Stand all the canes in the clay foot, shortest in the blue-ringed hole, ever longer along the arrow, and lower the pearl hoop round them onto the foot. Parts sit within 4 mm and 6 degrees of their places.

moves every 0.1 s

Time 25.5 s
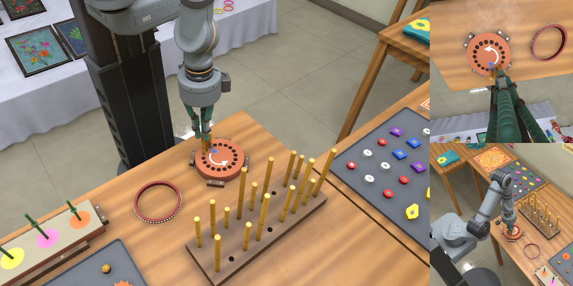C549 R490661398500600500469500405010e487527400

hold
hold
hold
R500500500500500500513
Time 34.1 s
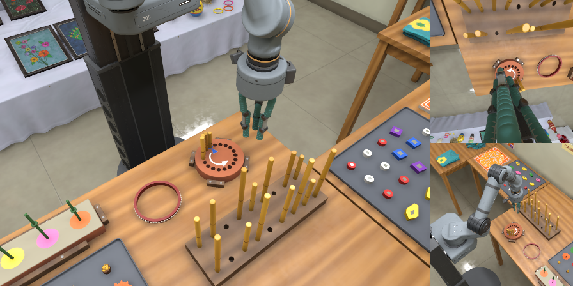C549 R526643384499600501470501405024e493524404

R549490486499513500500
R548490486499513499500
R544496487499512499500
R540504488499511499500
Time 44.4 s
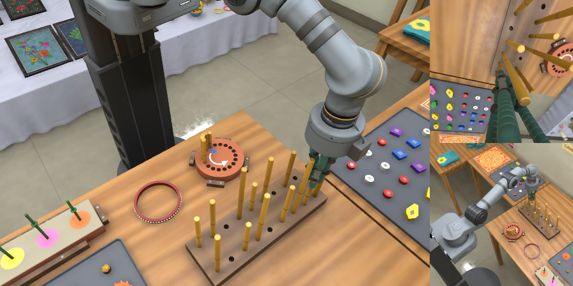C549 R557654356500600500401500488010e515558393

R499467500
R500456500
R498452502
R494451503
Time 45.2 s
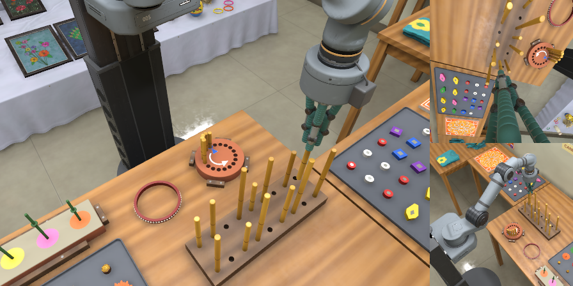C549 R547625361500600499401500488010e505532398

R456515522
R454518523
R454518522
R455517522e473488504
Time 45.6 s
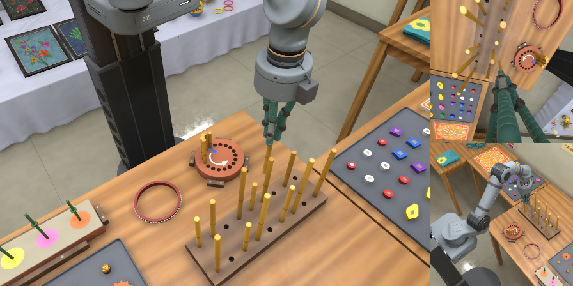C549 R528632370501600499401500488010e492522400

R455517522
R455517522
R455518522
R456518522
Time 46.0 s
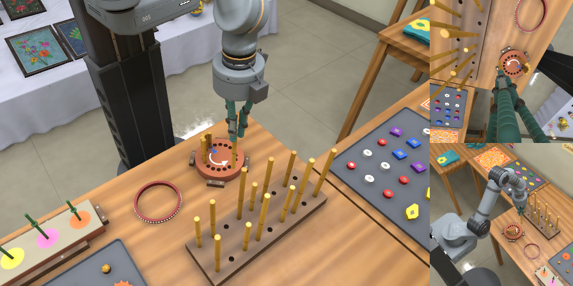C549 R509640379500600499401500488010e482518402

R460517520
R468516516
R479512510
R491506504
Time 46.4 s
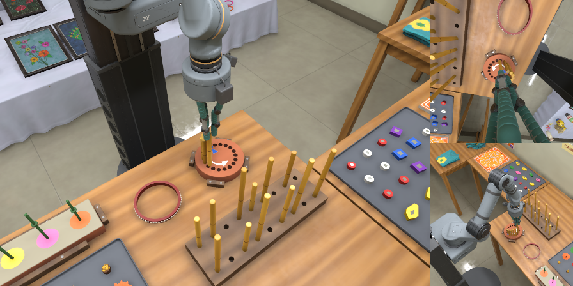C549 R495646386500600500401500488010e477518401

hold
hold
hold
R501502500
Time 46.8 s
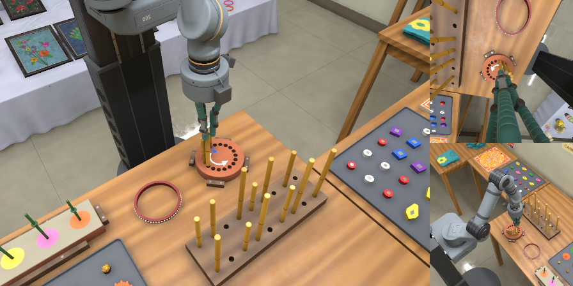C549 R494647386500600500401500488010e477518401

R501505501
R501508501
R500510500
R500513500
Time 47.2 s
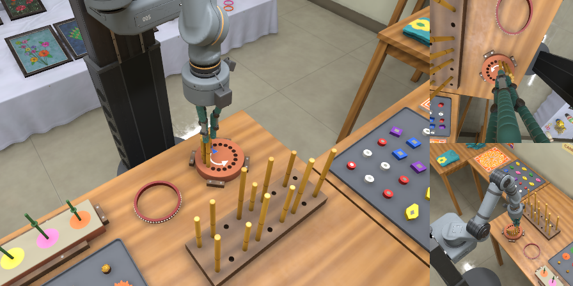C549 R494650387500600500401500488010e479520400

R499515500
R499510500
R500504500
hold
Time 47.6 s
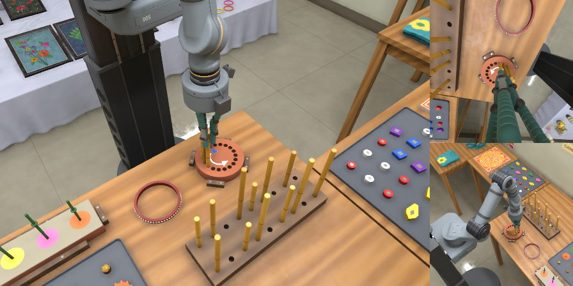C549 R494654387500600500401500488010e481524398

hold
hold
hold
R500500500500500500513
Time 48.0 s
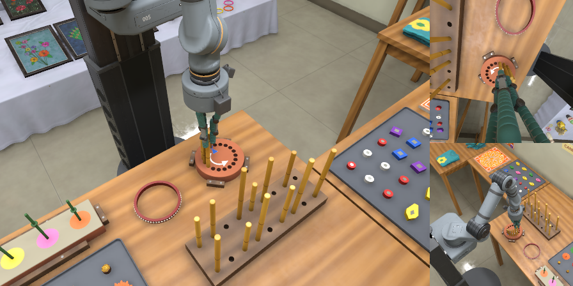C549 R494654387500600500401500488010e481524398

hold
hold
hold
R500495500
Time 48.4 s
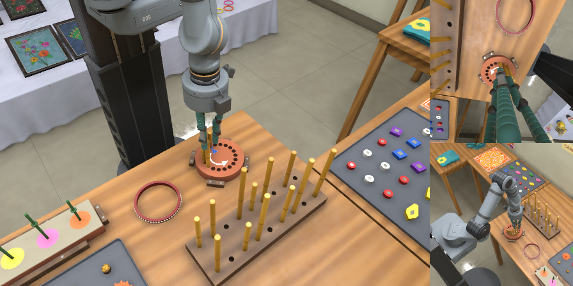C549 R494654387500600500401500488024e481524398

R501483499
R505474494
R512473484
R520477475
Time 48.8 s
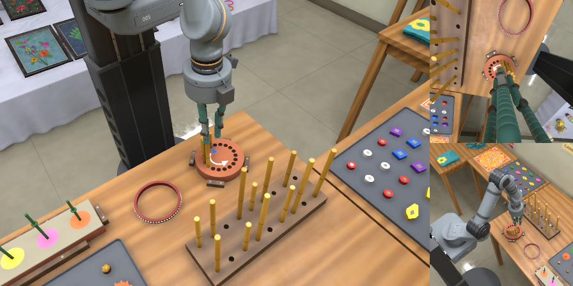C549 R497645384500600500401500488024e478518401

R525479468
R528478465
R529478465
R529479465
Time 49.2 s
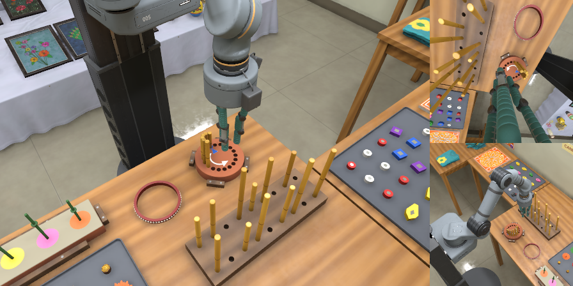C549 R508635369500600501401500488024e480518398

R528482465
R527488466
R523498471
R517509479
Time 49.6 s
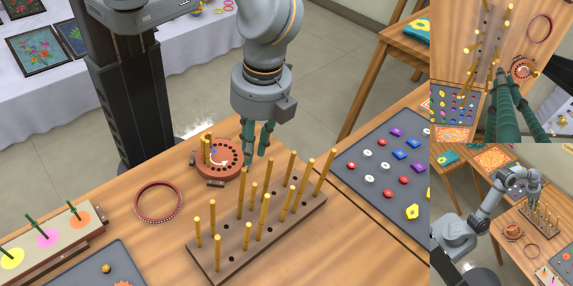C549 R520630355500600501401500488024e487525392

R509522488
R504532496
R501538499
R501538500
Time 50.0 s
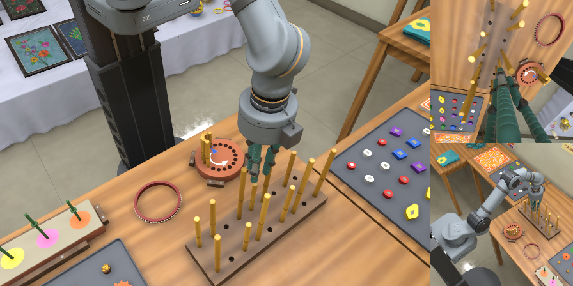C549 R522643352499600501401500488024e491534388

R500532500
R500521500
R500509500
hold
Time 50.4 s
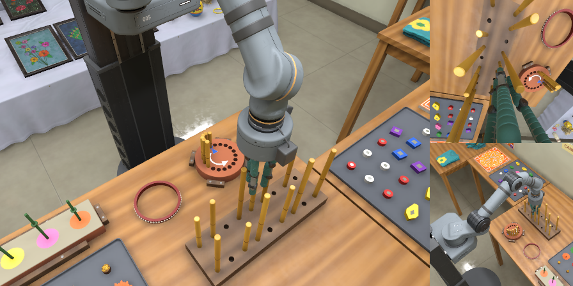C549 R522653352500600500401500488024e493539386

hold
R500500500
R500500500500500500484
hold
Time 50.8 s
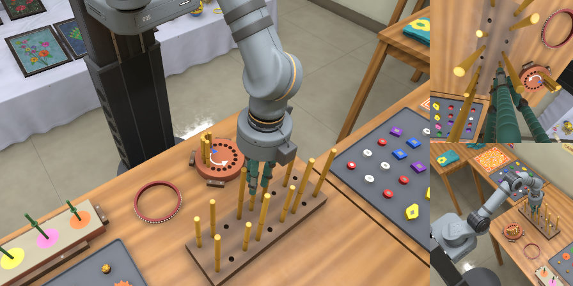C549 R522652352500600500401500488022e493539386

hold
hold
hold
hold
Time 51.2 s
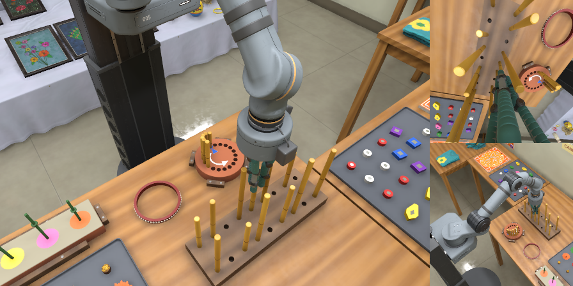C549 R522652352500600500401500488011e493539386

R500500500500500500496
hold
R500495500e497499501
R500482500e494491504
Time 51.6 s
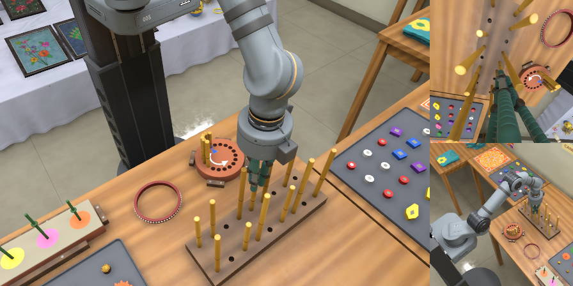C549 R522651352500600500401500488010e493539386

R499468501
R498459503
R493462509
R485478520
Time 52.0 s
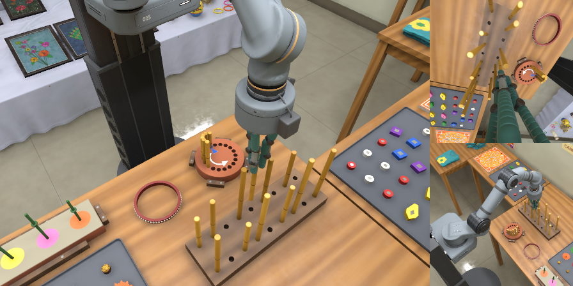C549 R520635355500600499401500488010e488529390

R477496530
R471508538
R468513542
R467515543
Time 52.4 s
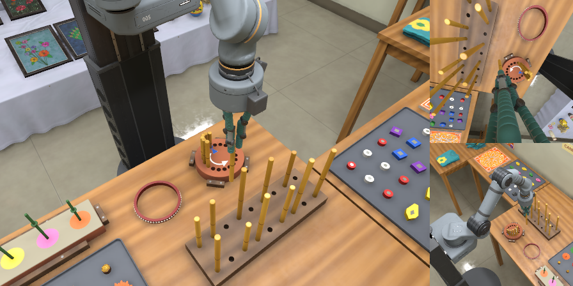C549 R508639371500600499401500488010e481520398

R469515541
R474516535
R482513525
R491507512
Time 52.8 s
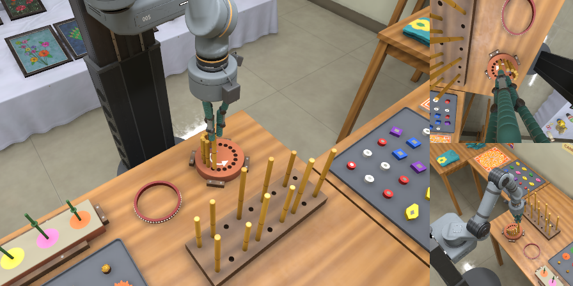C549 R498644384500600499401500488010e479517402

R497502503501500500500
hold
hold
R500502500
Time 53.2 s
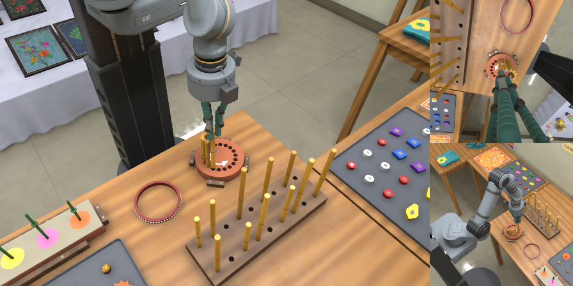C549 R498645385500600500401500488010e478517401

R500505500
R500507500
R500510499
R500514500e504512495
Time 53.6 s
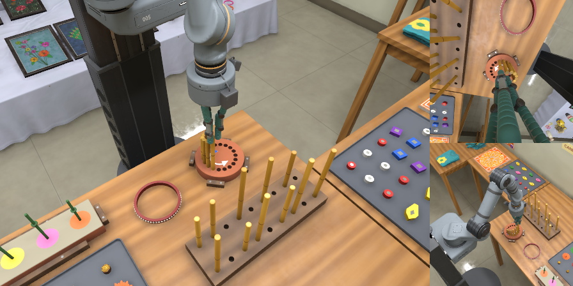C549 R497648384500600500401500488010e480519400

R500515500
R499510501
hold
hold
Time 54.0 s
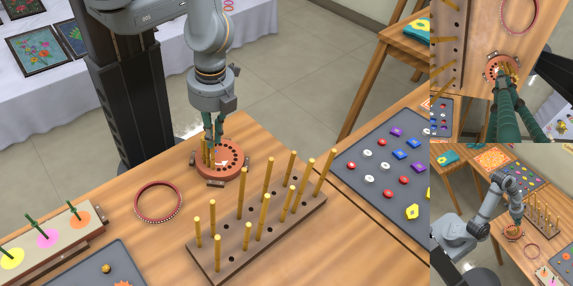C549 R497652385500600500401500488010e481523399

hold
R500500500500500500513
hold
hold
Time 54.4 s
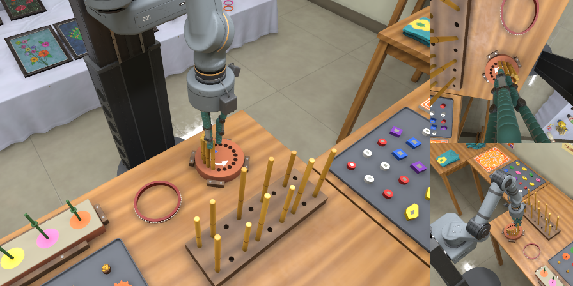C549 R497652385500600500401500488020e481523399

hold
R501498499
R502486495
R503473489500501500500
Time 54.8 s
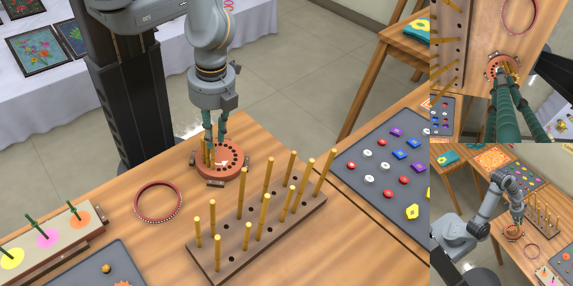C549 R498648383500600500401500489024e480521399

R507468476500502500500
R511468464500503500500
R514469456500504501500
R515470454500504501500
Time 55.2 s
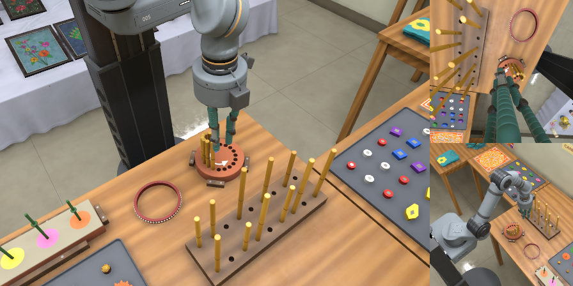C549 R503634368500600500400500493024e476517398

R515471454500504500500
R515474453500504500500
R517483449500504500500
R518494446499505501500
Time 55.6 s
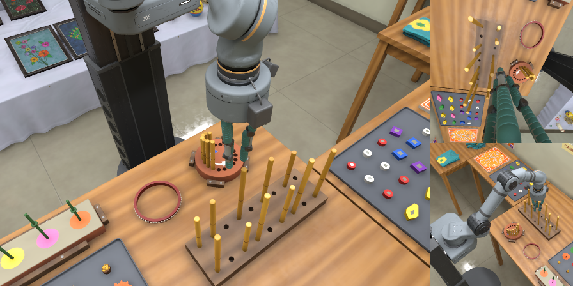C549 R510624347500600501400500499024e478522391

R518502445499505501500
R517508448499504500500
R512518460499503500500
R508529474498502500500
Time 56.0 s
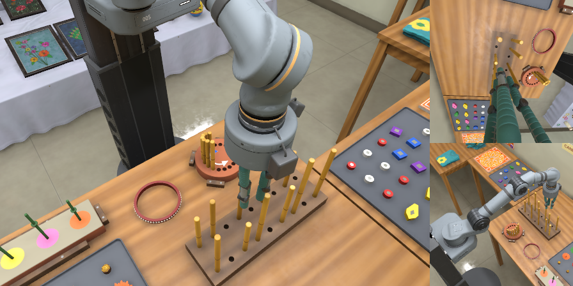C549 R516630328500600502400499505024e487542378

R505541487
R502549495
R501544498499500499500
R500533499
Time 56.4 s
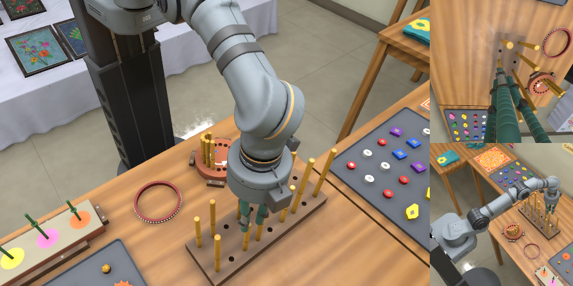C549 R517648326500600501400500505024e489554375

R500518499
hold
hold
hold
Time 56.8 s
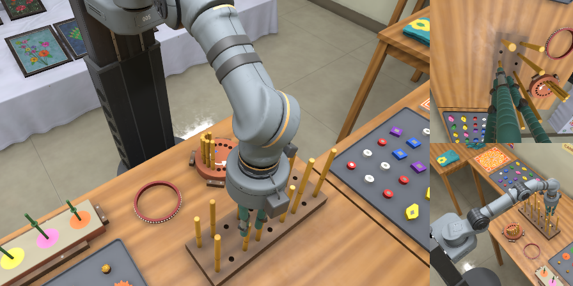C549 R517650326500600500400500505024e489556375

R500500500500500500484
hold
hold
hold
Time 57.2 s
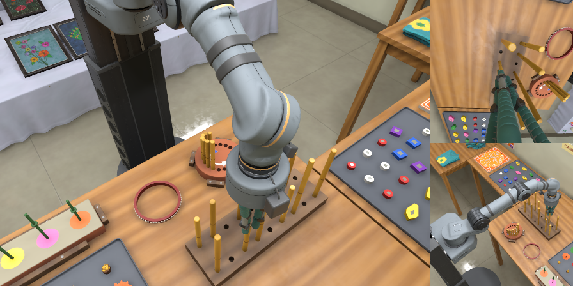C549 R517650326500600500400500505011e489556375

hold
hold
R500500500500500500496
R500500500500500500504
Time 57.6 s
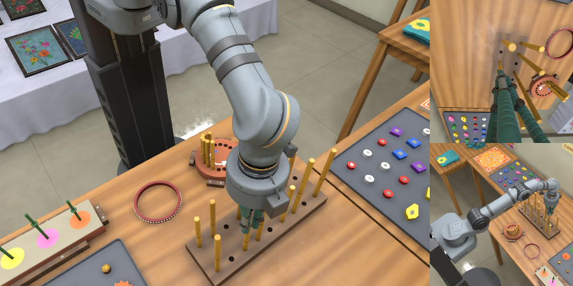C549 R517650326500600500400500505010e489556375

R500493500
R500480500
R498469502
R496462507
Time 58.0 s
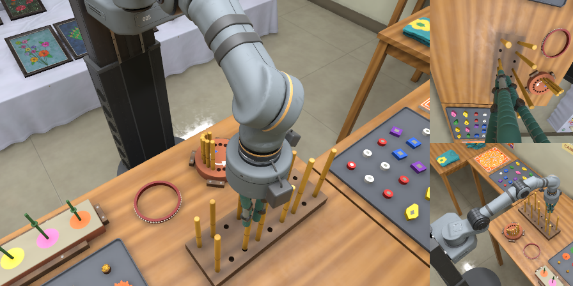C549 R516641327500600500400500505010e488551376

R491462516
R483467527
R477475537
R474483543
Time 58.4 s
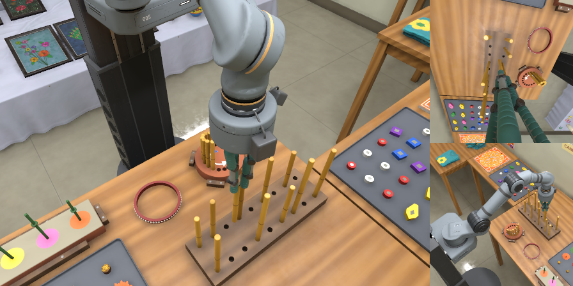C549 R509628339501600499400501505010e482530383

R478494546
R485507548
R492517550e494487519
R495520550e499492517
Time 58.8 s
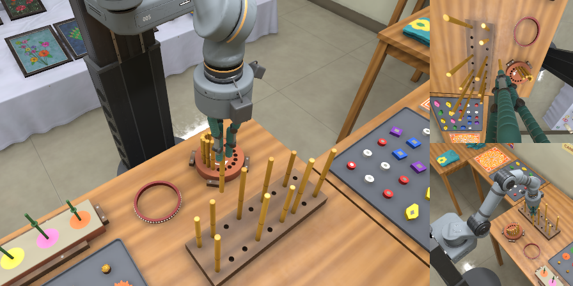C549 R503631360500600499400500505010e476518394

R496520550
R499520549
R500520544
R499518536
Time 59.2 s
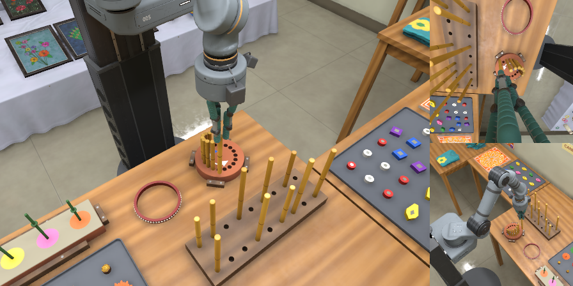C549 R502640379500600499400500506010e479516401

R499513524
R499506510
hold
hold
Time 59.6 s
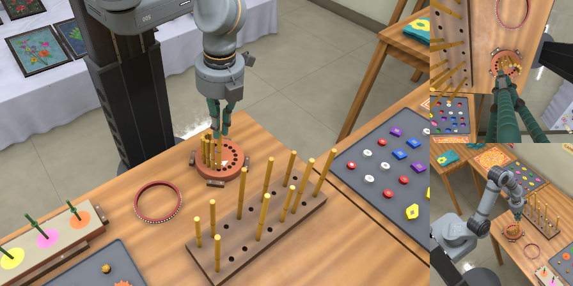C549 R502642384500600500400500506010e481516402

hold
hold
R500502500
R500505499
R500508499
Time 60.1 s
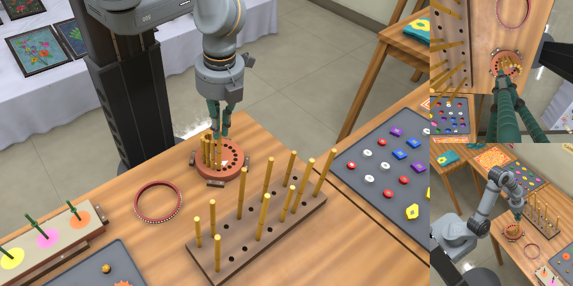C549 R502643384500600500400500506010e482517402

R500510499
R499513500
R498515501
R499511502
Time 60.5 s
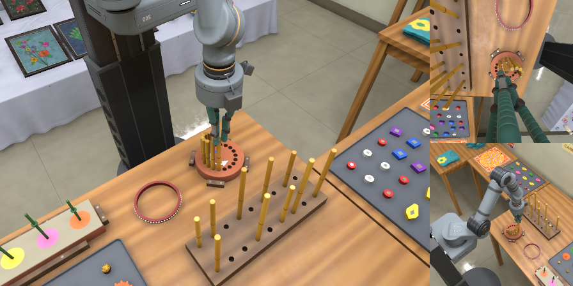C549 R501649383500600500400500506010e484521399

hold
hold
hold
R500500500501500500513
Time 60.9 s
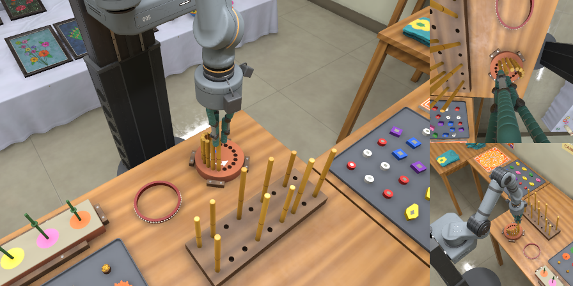C549 R501650384500600499400500506010e485521399

hold
hold
hold
hold
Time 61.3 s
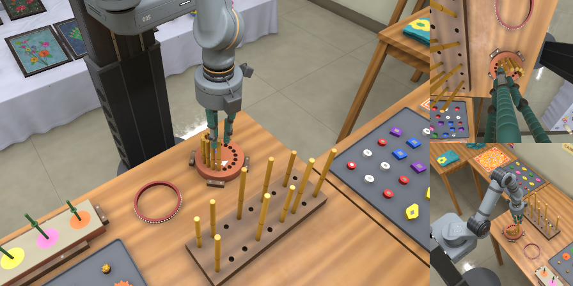C549 R501650384500600500400500506024e484521399

hold
R500498499
R499488497
R498478492
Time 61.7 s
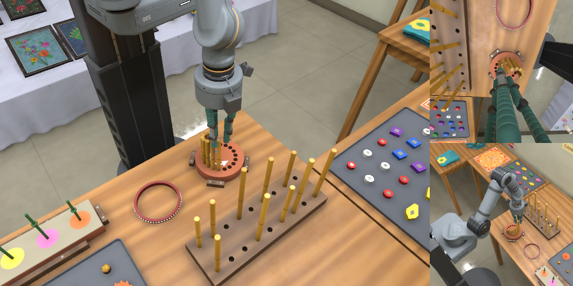C549 R501648383500600500400500506024e483520399

R494478478
R492484463
R490489452
R489490448
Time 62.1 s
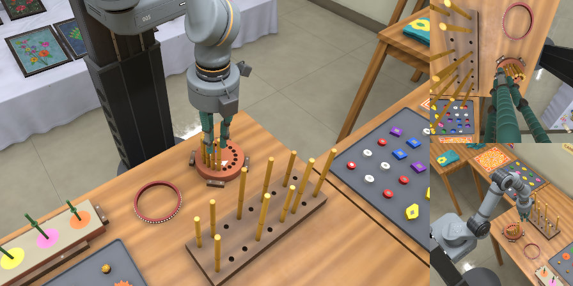C549 R498640369500600501400500505024e476518396

R489490447
R490490447
R490491446
R490493447
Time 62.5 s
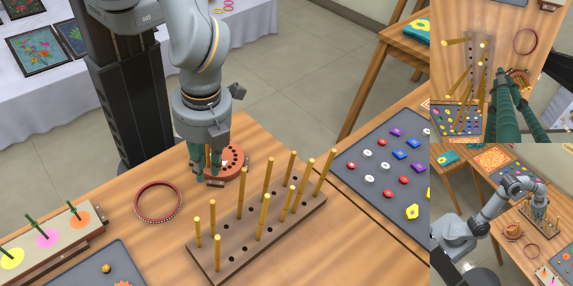C549 R494636347500600501400500505024e471524385

R491498451
R492503459
R495516473
R498527486
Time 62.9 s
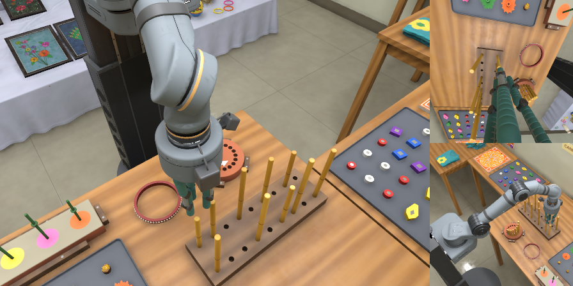C549 R490638330500600502400500505024e470535376

R501530495
R501525498
R501515500
hold
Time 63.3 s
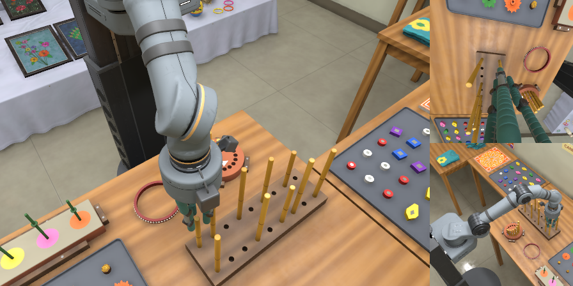C549 R490648328500600501400500505024e471542373

R500500500499500500500
R500499500
hold
hold
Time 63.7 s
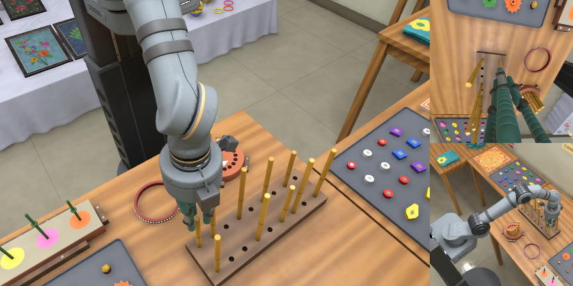C549 R490648328500600500400500505024e471541373

hold
R500499501500500500484
hold
hold
hold
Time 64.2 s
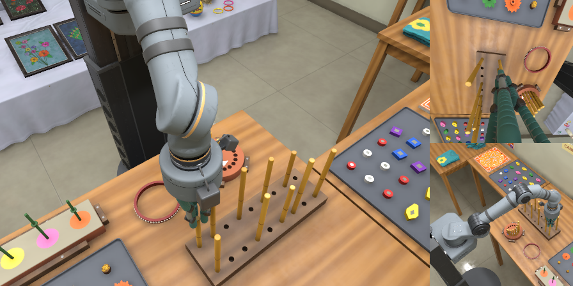C549 R490648329500600500400500505011e471541374

hold
hold
R500498500500500500496
R499488500
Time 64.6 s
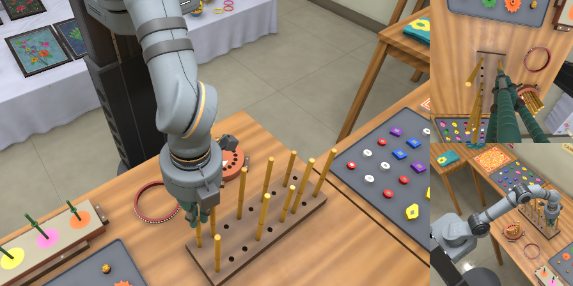C549 R490648328500600500400500505011e471541374

R499476501500500500504
R500470504
R500472510
R502483523
